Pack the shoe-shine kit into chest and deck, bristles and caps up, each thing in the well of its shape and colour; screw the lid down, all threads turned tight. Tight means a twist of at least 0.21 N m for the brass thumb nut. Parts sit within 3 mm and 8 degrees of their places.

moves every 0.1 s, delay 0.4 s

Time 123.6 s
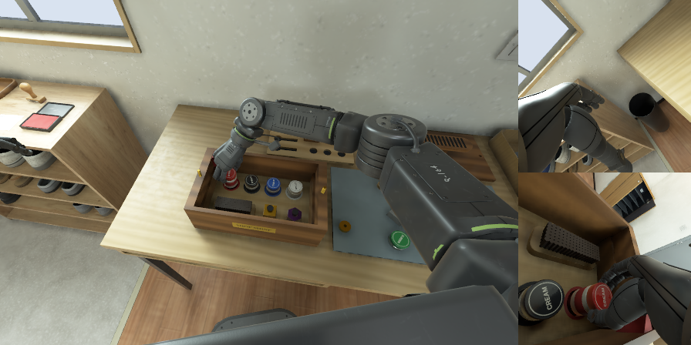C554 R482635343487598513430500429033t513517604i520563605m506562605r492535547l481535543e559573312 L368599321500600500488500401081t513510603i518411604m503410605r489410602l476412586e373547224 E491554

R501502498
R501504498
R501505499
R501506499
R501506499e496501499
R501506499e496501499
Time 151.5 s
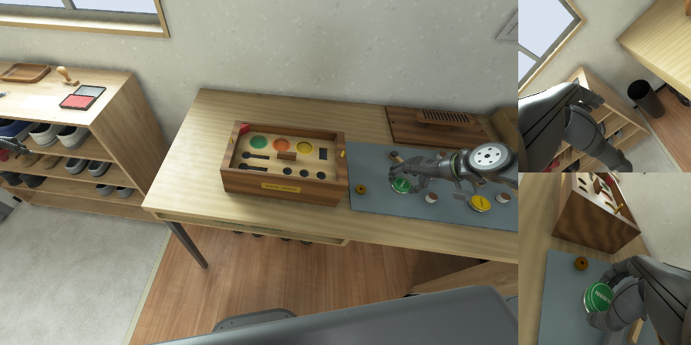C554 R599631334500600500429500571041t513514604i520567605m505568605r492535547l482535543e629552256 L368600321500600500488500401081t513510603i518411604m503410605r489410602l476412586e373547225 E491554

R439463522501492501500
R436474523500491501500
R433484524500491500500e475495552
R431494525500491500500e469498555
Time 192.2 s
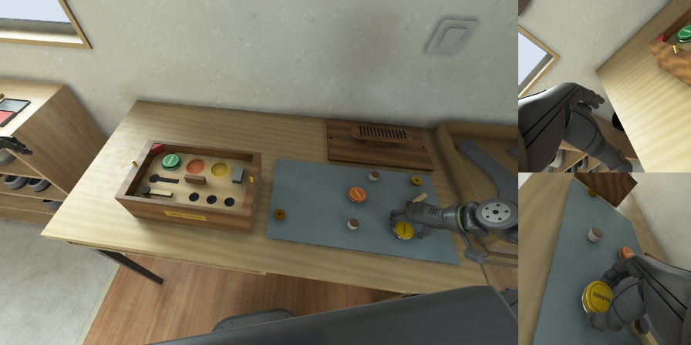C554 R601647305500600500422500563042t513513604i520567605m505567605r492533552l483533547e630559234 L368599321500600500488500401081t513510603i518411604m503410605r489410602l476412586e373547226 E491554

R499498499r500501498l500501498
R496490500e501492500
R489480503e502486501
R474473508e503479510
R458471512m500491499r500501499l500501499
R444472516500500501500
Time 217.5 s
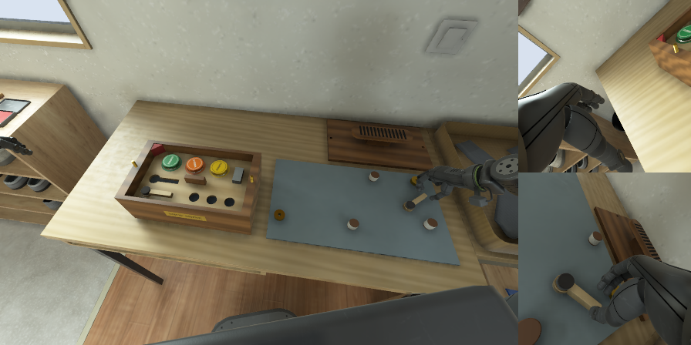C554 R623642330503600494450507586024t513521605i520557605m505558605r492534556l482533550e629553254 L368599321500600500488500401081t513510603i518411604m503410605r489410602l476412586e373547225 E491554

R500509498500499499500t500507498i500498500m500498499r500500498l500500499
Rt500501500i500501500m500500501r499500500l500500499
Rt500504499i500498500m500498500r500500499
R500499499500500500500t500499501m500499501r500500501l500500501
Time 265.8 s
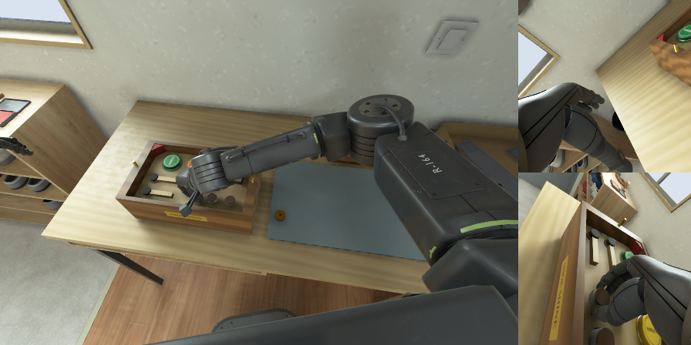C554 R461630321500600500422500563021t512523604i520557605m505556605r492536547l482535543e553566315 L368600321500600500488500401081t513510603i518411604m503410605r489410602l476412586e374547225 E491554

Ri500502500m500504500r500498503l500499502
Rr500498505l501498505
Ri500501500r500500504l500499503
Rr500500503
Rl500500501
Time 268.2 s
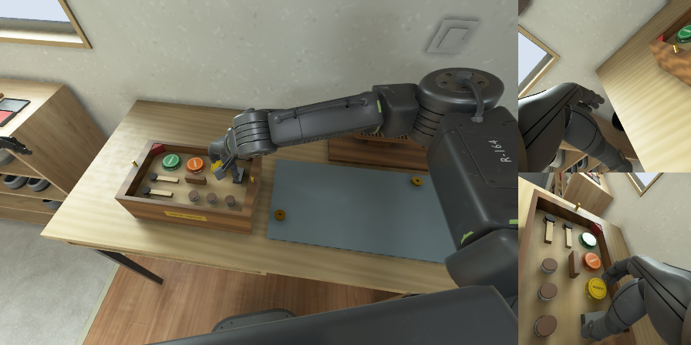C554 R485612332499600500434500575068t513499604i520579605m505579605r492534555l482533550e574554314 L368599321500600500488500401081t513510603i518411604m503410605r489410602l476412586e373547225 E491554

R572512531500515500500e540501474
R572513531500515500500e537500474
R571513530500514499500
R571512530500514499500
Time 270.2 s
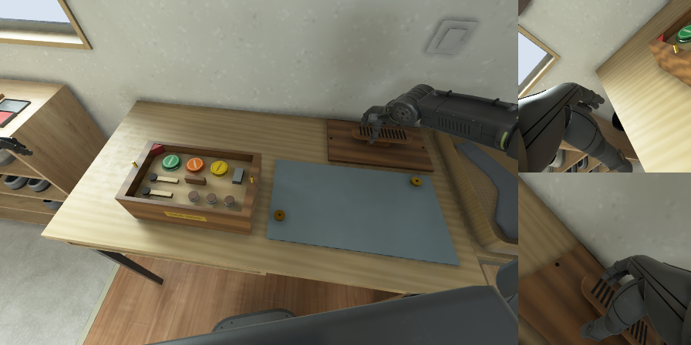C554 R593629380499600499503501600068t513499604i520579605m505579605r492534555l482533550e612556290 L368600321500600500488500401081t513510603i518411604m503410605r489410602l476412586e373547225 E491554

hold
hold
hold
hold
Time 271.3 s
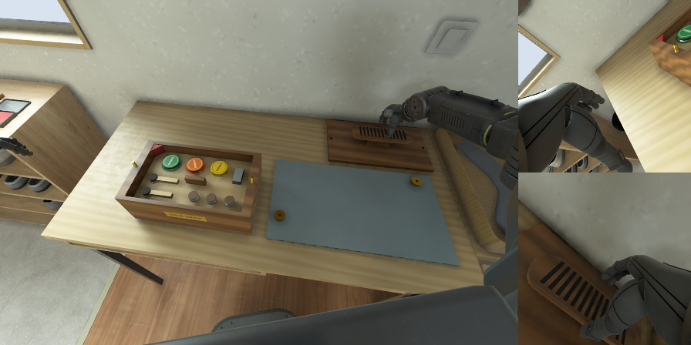C554 R609633388500600500514500599068t513499604i520579605m505579605r492534555l482533550e606562295 L368600321500600500488500401081t513510603i518411604m503410605r489410602l476412586e373547225 E491554

hold
R500505499
R500512499t500504500i500497500m500497500
R500519499t500505501i500498501m500498500
R500521498t500515501i500493501m500494500r500500499l500500499
R500516498t500502500i500499500m501500500r500500501l500500501
Rt500511500i500495500m500495500r500500499l501500500
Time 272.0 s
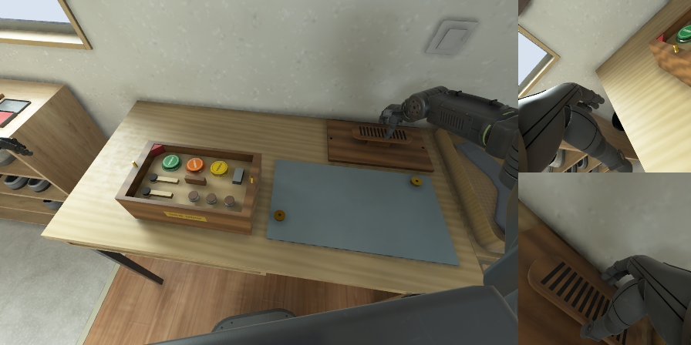C554 R608634388500600500514500599068t513499604i520579605m505579605r492534555l482533550e606562295 L368600321500600500488500401081t513510603i518411604m503410605r489410602l476412586e373547225 E491554

R500503499t501520498i499492500m500491499r500500498l501500498
Rt500497500i500500499m500497500r500499500l501500500
Rt500498500r500500501l500500501
Rt501510499i500497500m500494499r500500501l500500501
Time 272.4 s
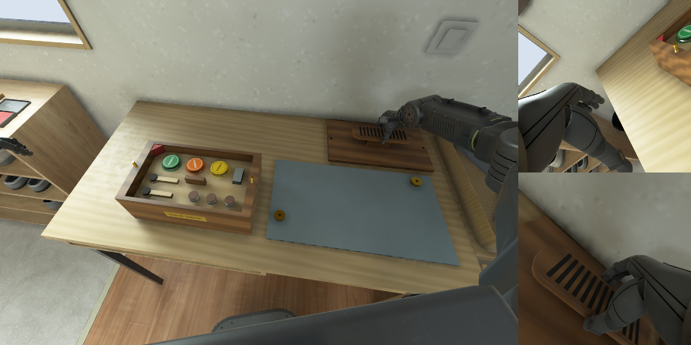C554 R608640388500600500514500599056t513506605i520575606m505575606r492534555l482533550e604565296 L368600321500600500488500401081t513510603i518411604m503410605r489410602l476412586e373547225 E491554

Rt502524496i499490500m500489498r500500498l500500498
Rt502531494i499486500m500485497
hold
Rt502531493i499485498m499482496r500500498l501500498
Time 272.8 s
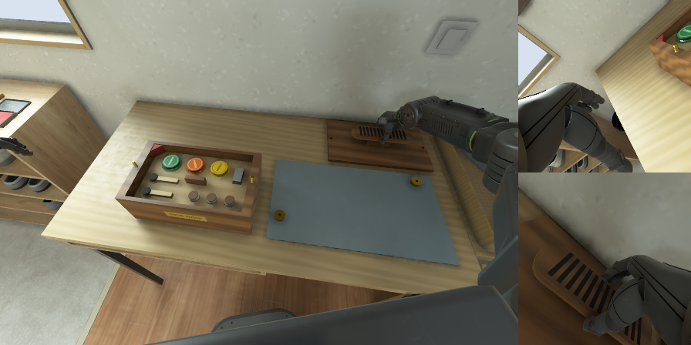C554 R608640388500600500514500599055t512506605i520574605m505573606r492534555l482533550e603566296 L368600321500600500488500401081t513510603i518411604m503410605r489410602l476412586e373547225 E491554

Rr500500498
Rr500500498l500500498
Rr500500498l500500498
hold
Rm500484497r500500498l500501498
hold
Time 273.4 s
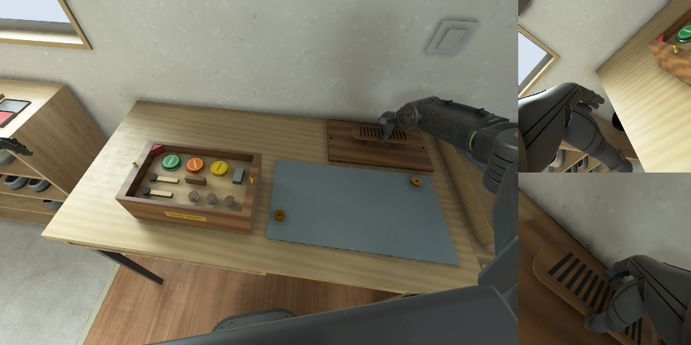C554 R608641388500600500514500599050t513508605i519571605m505571605r492533551l482533545e603566296 L368600321500600500488500401081t513510603i518411604m503410605r489410602l476412586e373547225 E491554

hold
R501499498r500501499l500501499
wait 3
R499487498t501531493r499501499
R495476496
R483466492500499501500e516475491
R470462487
R459461481500498501500t502529493i500486499r500501499
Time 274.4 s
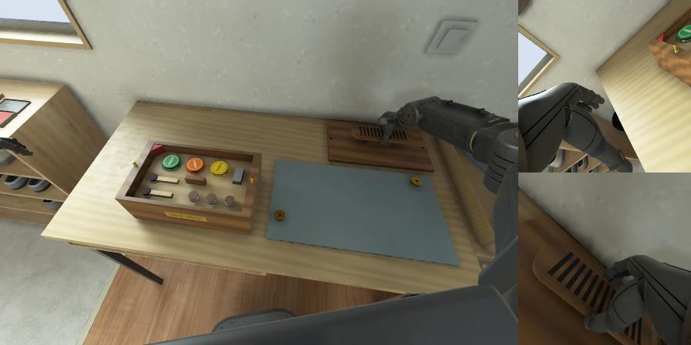C554 R608641387500600500514500599050t513509605i520571605m505571605r492534548l482535543e604566296 L368600321500600500488500401081t513510603i518411604m503410605r489410602l476412586e373547225 E491554

R452464478500497500500
R448467477500497500500
R446470477500497500500
R446471477500497501500t502528494i499487499m499484496
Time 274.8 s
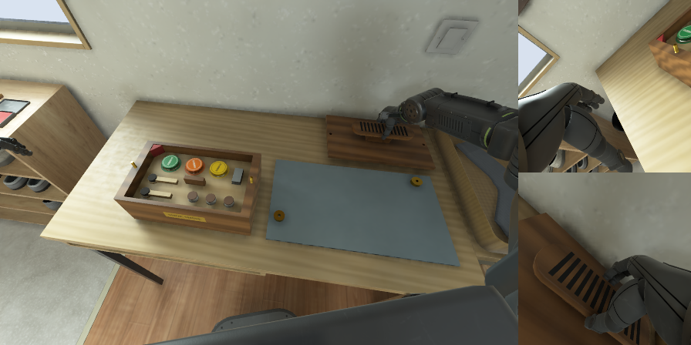C555 R605633386500600500514500599050t512509605i520571605m505572606r491535547l482535543e607560293 L368599321500600500488500401081t513510603i518411604m503410605r489410602l476412586e372547224 E491554

R446472477500497501500t502527495i499488499m499485497e502488499
R446472476500496501500t502526495
R446472476t502525496i499489499m500486497
R446472476499496500500t502524496
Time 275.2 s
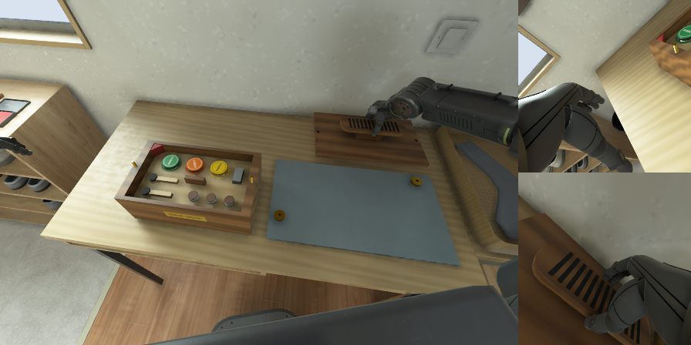C555 R590624380500600500511500599050t512509604i520571605m506572606r491536547l482535543e612554289 L368599321500600500488500401081t513510603i518411604m503410605r489410602l476412586e373547224 E491554

R446472477
R446472477500496500500t502527495i499488499m499485497
R446472477t502529494i499487499
R446473476500496500500t502530493i499486499m499484496e484489516
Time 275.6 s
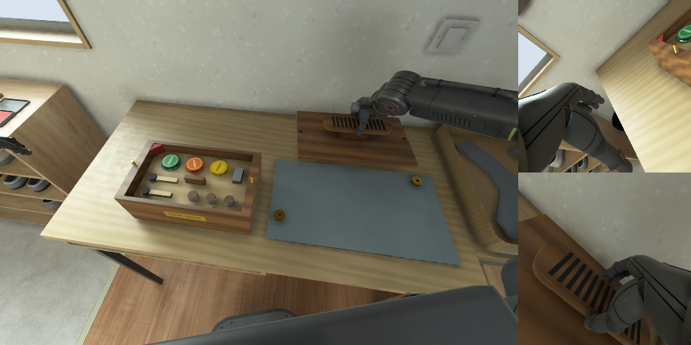C555 R574616373500600500508500600051t512508605i520572605m505572606r491536547l482535543e613551289 L368599321500600500488500401081t513510603i518411604m503410605r489410602l476412586e373547224 E491554

R446474476e482490518
R446476476500496500500e478488520
R445479476e476489521
R444483476500496501500
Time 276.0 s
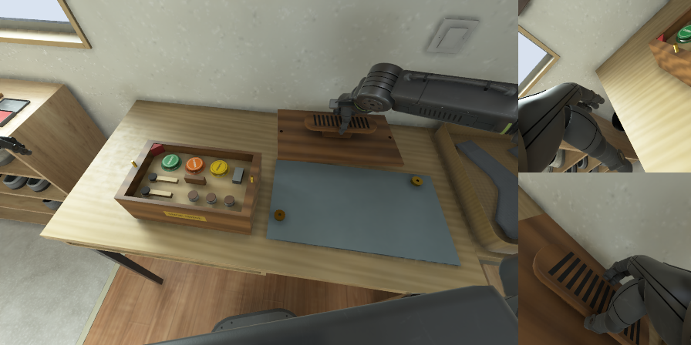C555 R556607366500600500504500600051t513508605i520571605m505571606r491536547l482535543e610548292 L368599321500600500488500401081t513510603i518411604m503410605r489410602l476412586e373547224 E491554

R444488475499496501500e467488524
R443492475499496501500t501528494i499487499e461481525
R443495474500496500500e457470524
R444497474500497500500t501527495m500485497e452469523
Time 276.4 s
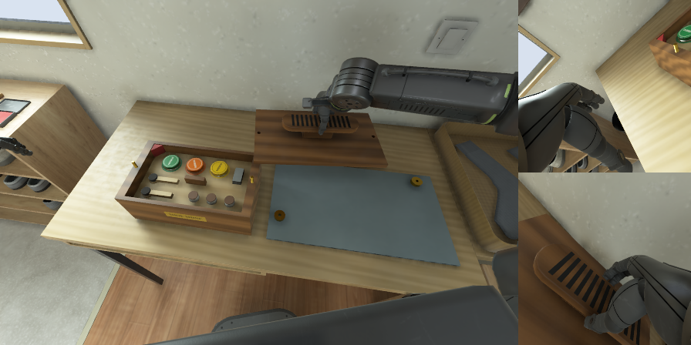C555 R539601359500600501501499600050t513509605i520572605m505571606r491536547l482535543e603545298 L368600321500600500488500401081t513510603i518411604m503410605r489410602l476412586e373547224 E491554

R444498474500497500500e447470521
R445498475500497500500e446474518
R444498475500496500500t501526495i499488499m500486497e443475515
R445498475500496500500e442478512
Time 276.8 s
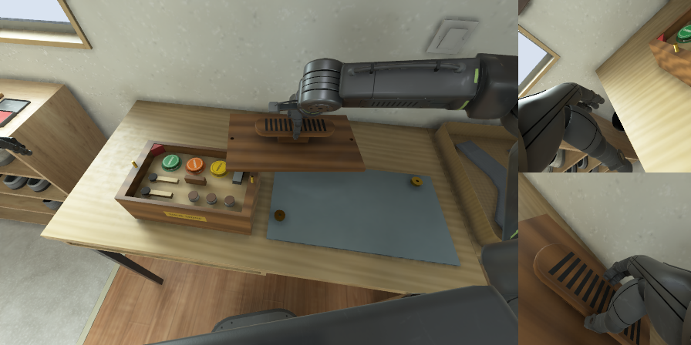C555 R521600352500600500497500600050t513509605i520572605m505571606r491536547l482535543e591538306 L368600321500600500488500401081t513510603i518411604m503410605r489410602l476412586e373547224 E491554

R444498475500496500500t501528495i499487499m500485497e439477508
R444498475t501529494m500484496e438478504
R444499474500497501500e440486502
R445498475500497501500e444495501
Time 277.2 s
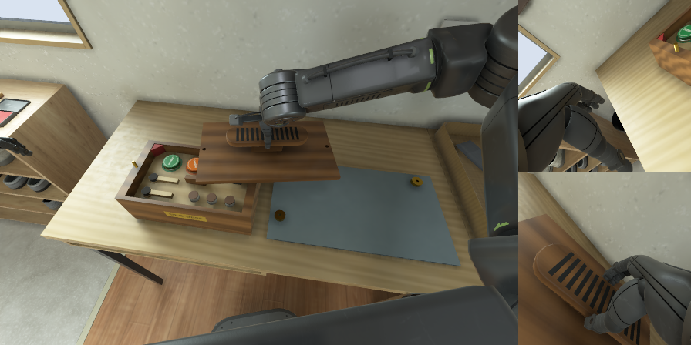C555 R506600346500600500494500600051t513508605i520571605m505571606r491536547l482535543e579532310 L368600321500600500488500401081t513510603i518411604m503410605r489410602l476412586e373547224 E491554

R447498475500496501500e449502500
R454498478e453503498
R462498482500497501500
R476498488
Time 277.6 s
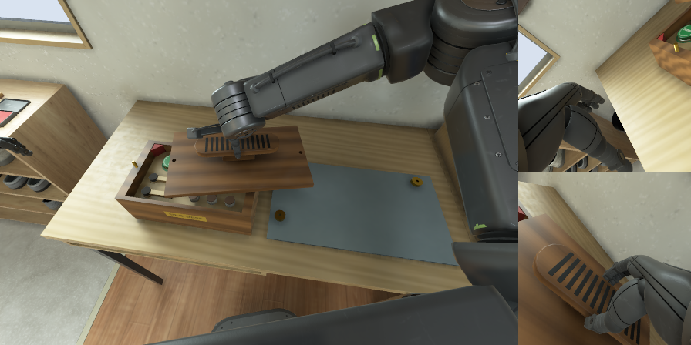C555 R486600337500600500490500600050t512508605i520571605m506571606r491536547l482535543e556525313 L368600321500600500488500401081t513510603i518411604m503410605r489410602l476412586e373547224 E491554

R488497492
hold
hold
hold
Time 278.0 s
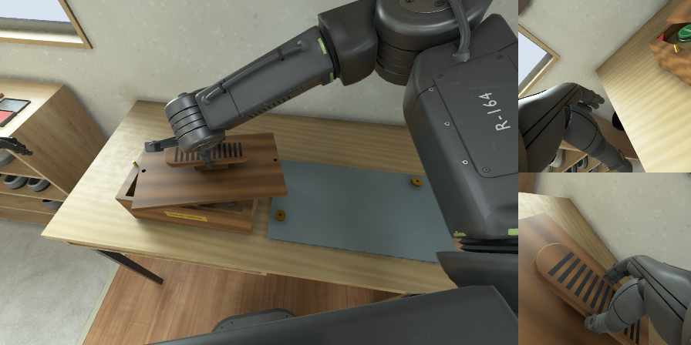C555 R471601331500600500487500599050t512508605i520571605m506571606r491536547l482535543e544526312 L368600321500600500488500401081t513510603i518411604m503410605r489410602l476412586e374547224 E491554

hold
hold
R501497499
hold
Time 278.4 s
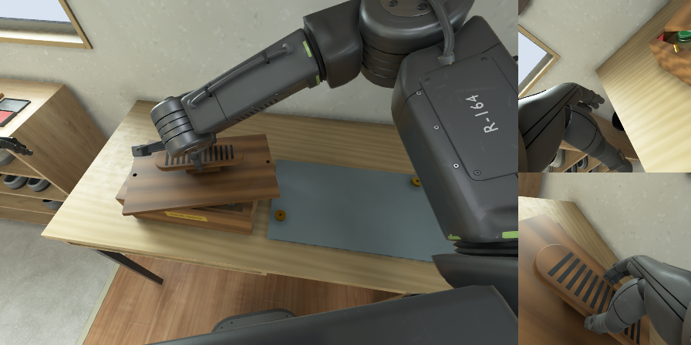C555 R469600330500600500486500599050t512508605i520571606m506571606r491536547l482535543e543526312 L368600321500600500488500401081t513510603i518411604m503410605r489410602l476412586e374547224 E491554

R502497500
Rt503529494m499484496
hold
hold
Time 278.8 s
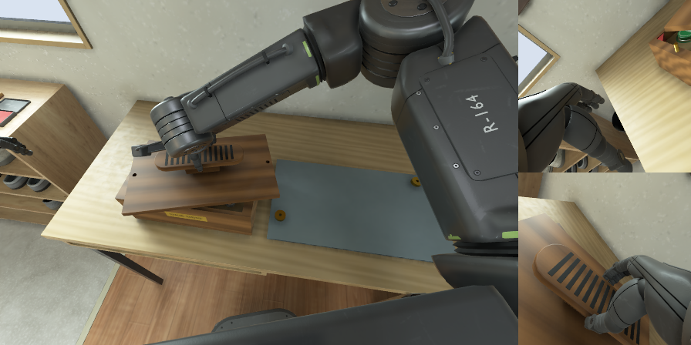C555 R469600330500600500486500599050t512508605i520571605m506571606r491536547l482535543e543526312 L368600321500600500488500401081t513510603i518411604m503410605r489410602l476412586e374547224 E491554

hold
B500503497
B500511490
B500522480
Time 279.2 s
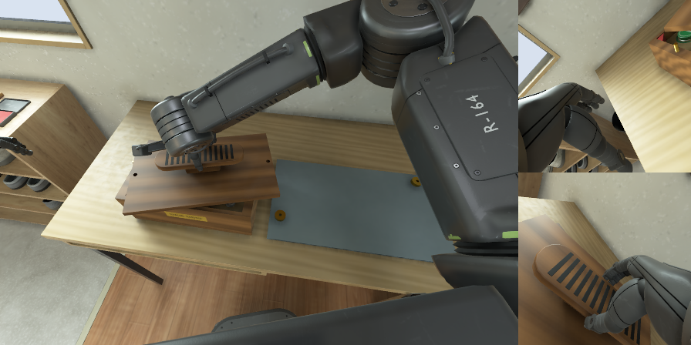C555 R469600331500600500486500599050t513508605i520571605m506571606r491536547l482535543e543526312 L368600321500600500488500401081t513510603i518411604m503410605r489410602l476412586e374547224 E491554

B500534469
B500543460
B500550454
B501553451
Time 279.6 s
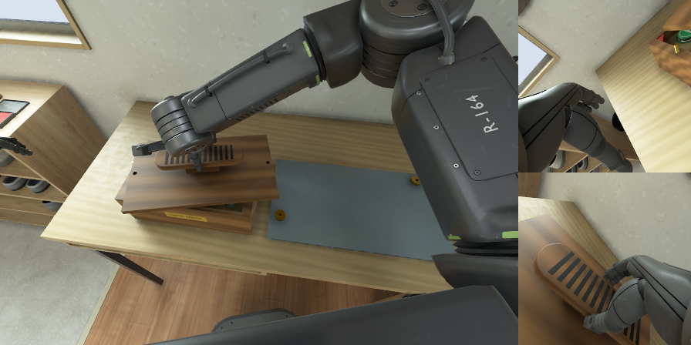C555 R469600331499600500486500599050t513508605i520571605m505571605r491536547l482535543e541526311 L368599321500600500488500401081t513510603i518411604m503410605r489410602l476412586e371547225 E491554

Rt501530493 B501554451
B501550454
B500544460
B500535468
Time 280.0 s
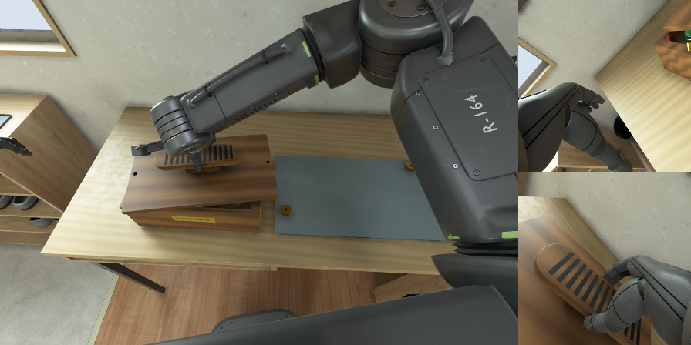C554 R469600331500600500486500599050t513508605i520571605m505571605r491536547l482535543e542527311 L368600321500600500488500401081t513510603i518411604m503410605r489410602l476412586e371547227 E491554

Rt500529494i500487499 B500524478
B500511489
hold
Rt501527495i499488499m499485497
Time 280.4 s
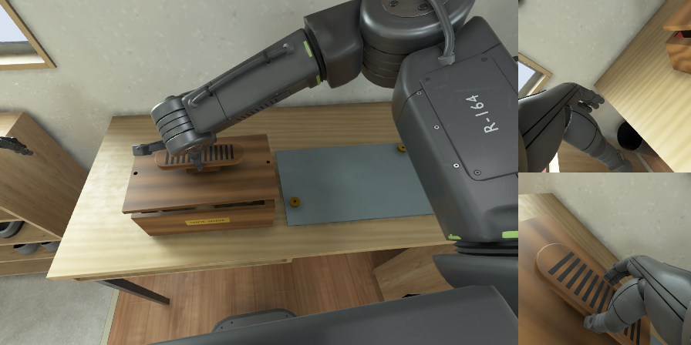C555 R470601331500600500486500599050t513509605i520572606m505571605r491536547l482535543e544526311 L369600321500600500488500401081t513510603i518411604m503410605r489410602l476412586e373547226 E491554

hold
Rt502526496i499489499m499486497
Rt502527495m500485497
Rt502528494i499488498m500485496
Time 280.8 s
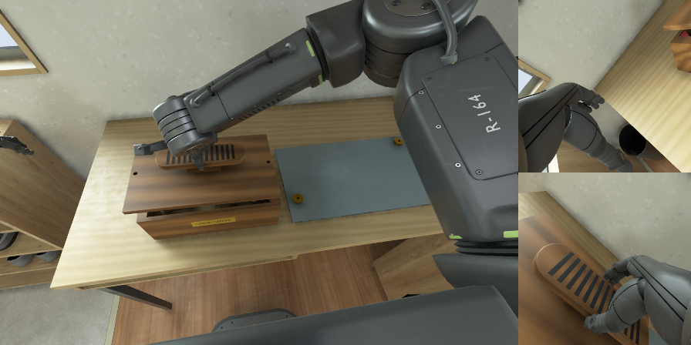C555 R470600331500600500486500599050t512509605i520571606m506571605r491536547l482535543e545526312 L369600321500600500488500401081t513510603i518411604m503410605r489410602l476412586e374547224 E491554

Rt502530493i499487498m500484496
Rt502531493i499486499m499483496
hold
Rt502530493
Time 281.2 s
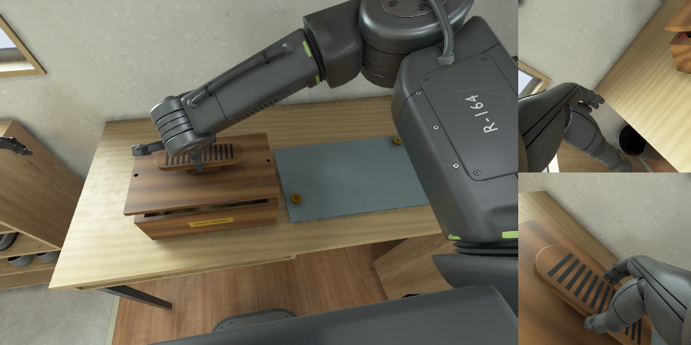C555 R469600331500600500486500599051t512508605i520571605m505571606r491536547l482535543e543526312 L368600321500600500488500401081t513510603i518411604m503410605r489410602l476412586e373547224 E491554

Rm500484496
hold
hold
R503497499
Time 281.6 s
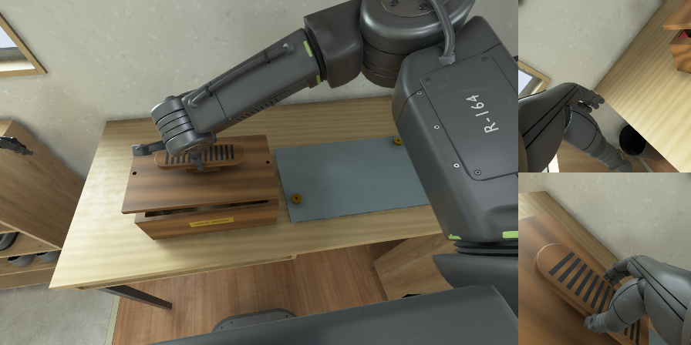C555 R469600331500600500486500599050t512509605i520571605m505571606r491536547l482535543e543526312 L368600321500600500488500401081t513510603i518411604m503410605r489410602l476412586e373547224 E491554

R503498499
R503501499
R502504499
R502504498
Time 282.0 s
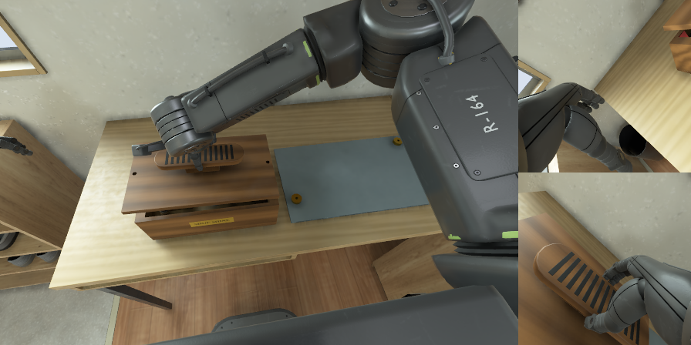C555 R469600331500600500486500599050t513509605i520572606m505571605r491536547l482535543e543526312 L368600321500600500488500401081t513510603i518411604m503410605r489410602l476412586e374547224 E491554

Rt502529494i499487499
hold
hold
hold
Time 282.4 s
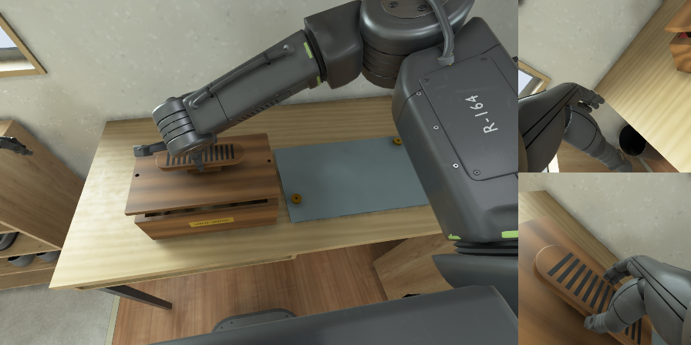C555 R470602331500600500486500599050t513509605i520572606m505571605r491536547l482535543e543527312 L368600321500600500488500401081t513510603i518411604m503410605r489410602l476412586e374547224 E491554

Rt501527495i499488499m499485497
R501498499501500500500t501526495
R500500499501501499500
R500502499502501498500t501528494
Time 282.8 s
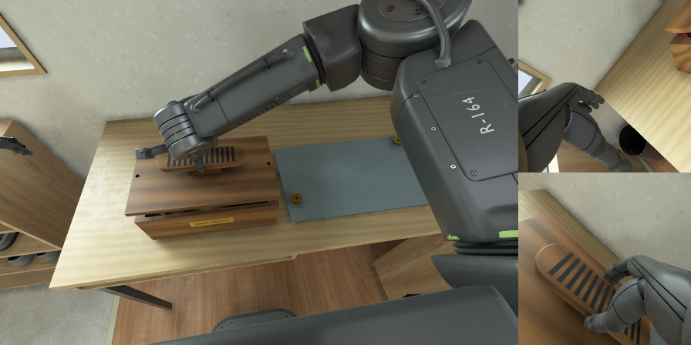C555 R470602331500600500486500599050t513509605i520572606m505571605r491536547l482535543e543528312 L368600321500600500488500401081t513510603i518411604m503410605r489410602l476412586e374547224 E491554

R500503499t501529494i500487499m500484496
R501504499
R501504499
R502505499
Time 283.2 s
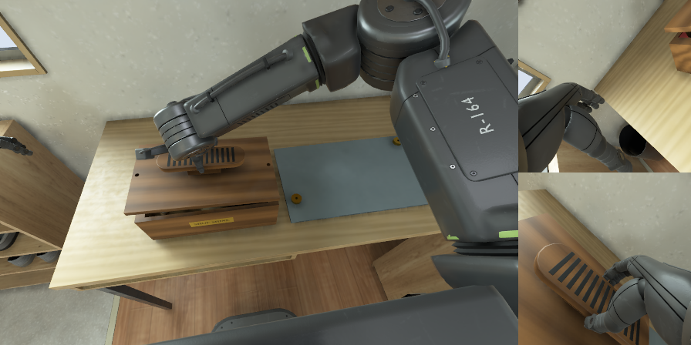C555 R470603331500600500487500599051t513508605i519572605m505571606r491536547l482535543e542528312 L368600321500600500488500401081t513510603i518411604m503410605r489410602l476412586e374547224 E491554

R502505498
R501505498
R501505498
R501504499
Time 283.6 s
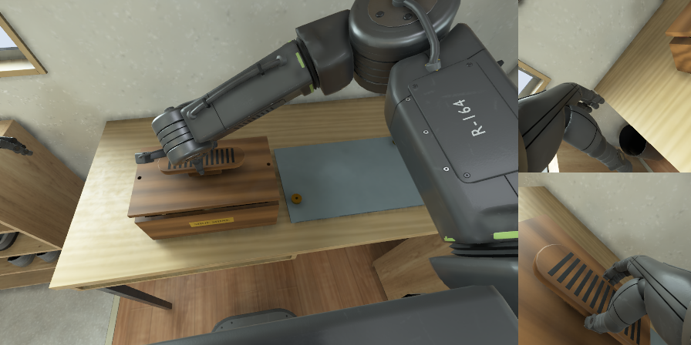C555 R469605331502600501487499599050t512509605i520571606m505571606r491536547l482535543e541529313 L368600321500600500488500401081t513510603i518411604m503410605r489410602l476412586e374547224 E491554

R501504499
R502504499
R502505498
R502505498
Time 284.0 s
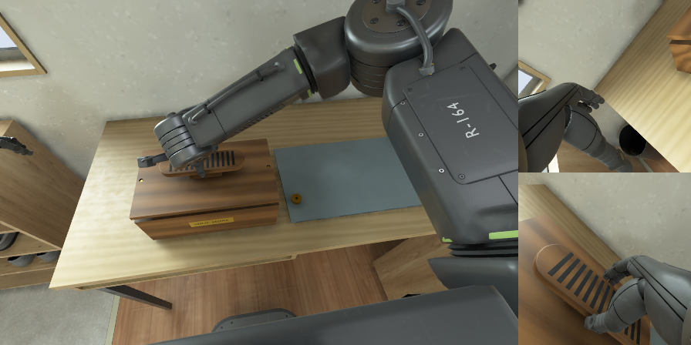C555 R469607331502600501487499599050t512509605i520571606m505571606r491536547l482535543e541530313 L368600321500600500488500401081t513510603i518411604m503410605r489410602l476412586e374547224 E491554

hold
R501500499
hold
hold
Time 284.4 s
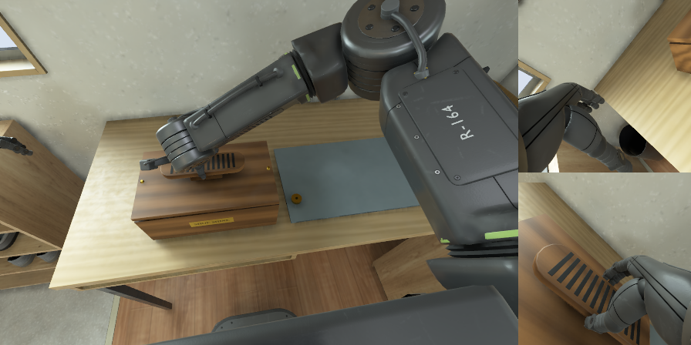C555 R469609331502600501487499599050t512509605i520571606m505571606r491536547l482535543e540532313 L368600321500600500488500401081t513510603i518411604m503410605r489410602l476412586e374547224 E491554

R501500499t501522496i499490499m500488497
Rt500508500i500497500m500496500
Rt500499500i500501500m500501500
Rt500499500i500502500m500501500
Rt500499500i500502500m500502500
Rt500498500i500502500m500502500
Rt500494500i500505500m500506500r500499501l500500501
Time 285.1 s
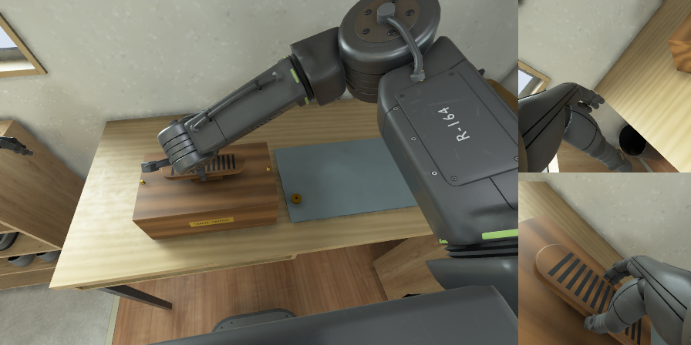C554 R469610331501600501487499599053t512507605i520572605m505572606r491536547l482535543e540533313 L368600321500600500488500401081t513510603i518411604m503410605r489410602l476412586e373547225 E491554

Rt501492500i500507500m500507500r500498503l501498502
Rt500495500i500504500m500504500r500499505l500498504
Ri500501500m500500499l500499503
Rt500501500i500499500m500499500r500500502l500500502
Ri500499500m500499500r500501503l500500501
Rl500500501
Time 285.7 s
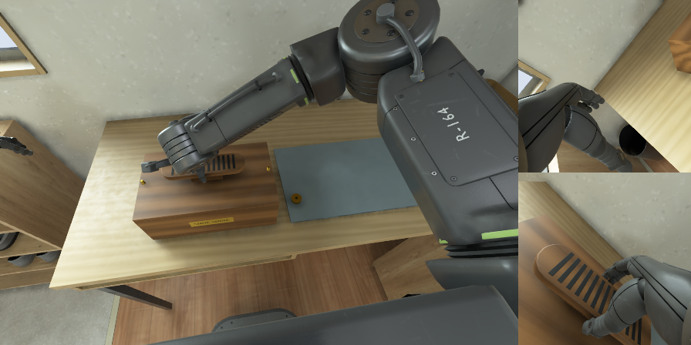C554 R469610331502600501487499599067t512500605i520579606m505579606r492534549l482534544e540533313 L368600321500600500488500401081t513510603i518411604m503410605r489410602l476412586e374547225 E491554

Rl500500501
Rr500500501l501500501
Rl501500501
Rr500499501l500500501
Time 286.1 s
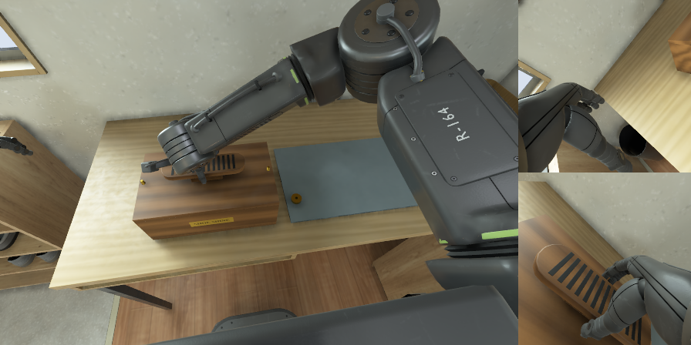C554 R469610331502600501487499599066t512500605i520579606m505579605r492535553l482533547e540533313 L368600321500600500488500401081t513510603i518411604m503410605r489410602l476412586e374547225 E491554

Rl500500501
Rl500500502 Lr500501500
Li501500500m501500500r500517501l501507503
Rr500500501 Li502500500r501544490l503531505
Lm502500500r502554465l506551489
Lr502539456l505547465
Ll503525460
Ll501505474
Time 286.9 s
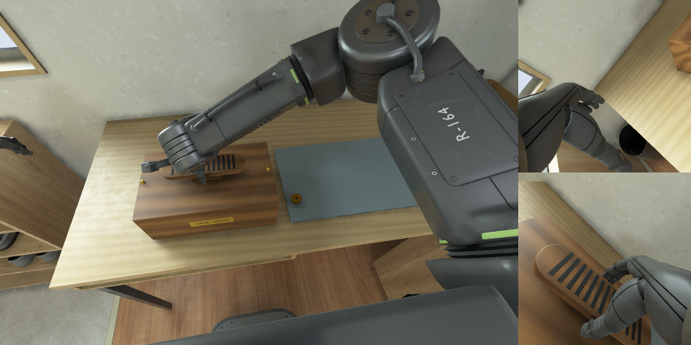C554 R469610331502600501487499599066t512500605i520579606m505578605r492534555l482533550e540533313 L368600321500600500488500401081t513510603i518411604m504410605r489413603l477413586e374547225 E491554

Ll500499491
R501497499t500499500i500501500m500501500 Lr500499496l501500497
R501486499e500491498
R505474499e506483497 L504499499t500497501i500505501m500503500l500500499
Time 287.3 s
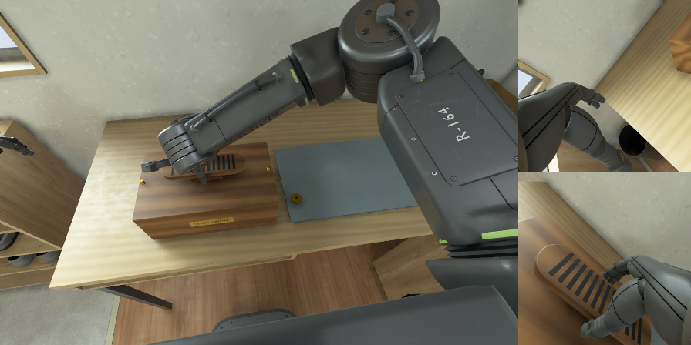C554 R469610331502600501487499599066t512500605i520579606m505578605r492534556l482533550e540533313 L368600321500600500488500401081t513510603i520411604m505410605r492467560l482468555e374547225 E491554

R521471502500499500500m500501500e522478498 L515499500t500492501i500511501m500508500
R540476506500498500500e540480499 L530499500t500489501i500514501m500512500
R557485510500497500500e557485500 L548499501t500488500i500512500m500512500
R568492512500496500500e566490498 L563499503500499500500t500489500i500511500m500512500e500502504
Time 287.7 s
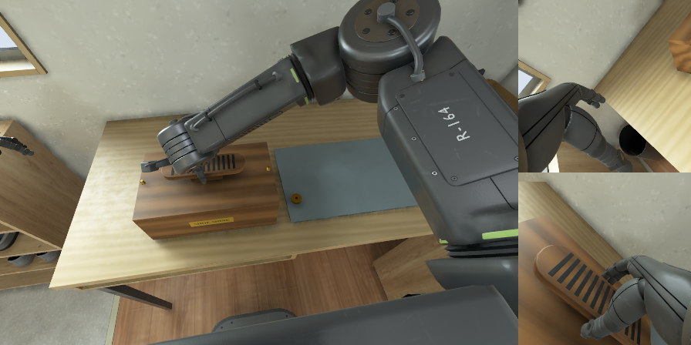C554 R469609331502600501487499599068t512499605i520579606m505579605r492534556l482533550e541531313 L368600321500600500488500401081t513511603i520411604m505411605r492466556l482468550e374547225 E491554

R572496512499496500500e571493494 L572499503t500488500i500509500m500512500
R574498512499496500500e572496489 L576500503500499500500t500493500i500504500m500505500
R573498512499496500500e573497483 L576500503t500494500i500503500m500505500
R573498512500496500500e573500478 L576500503501499499500i500502500m500502500
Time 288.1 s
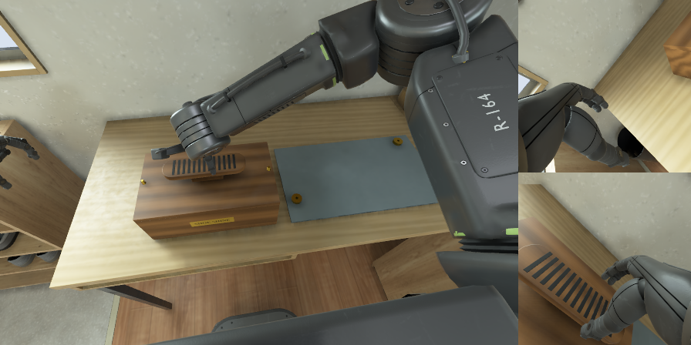C554 R478602333502600502485499599068t512499605i520579606m505580605r492534556l482533550e551526313 L375600321500600500488500401064t513500605i520425606m505422605r492466556l482467550e374547225 E491554

R573498512500496500500e575510473 L577500503t501487499i500507499m500507499r500500498l500500499
R573499512500496500500e576519468 L577500503500499499500t500499500i500501500m500501500r500500499l500499500
R574499512499496500500e576529462 L577501503r500500501l500500501
R574499512499496500500e570530457 L577500504500499500500m500498500r500500501l500500501
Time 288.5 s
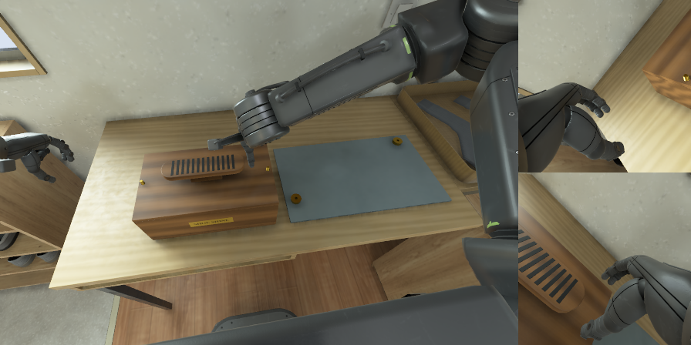C554 R502601337501600501480499598068t512499605i520579606m505580605r492534556l482533550e578524308 L399600323499600500490500401044t513489604i520433606m505432605r492466556l482467550e373545230 E491554

R574499512500496500500e563531453 L577500504
R574499512500496500500e557528449 L577501503
R574499512500496500500 L576501503501499499500
R573499512500496500500 L576501503
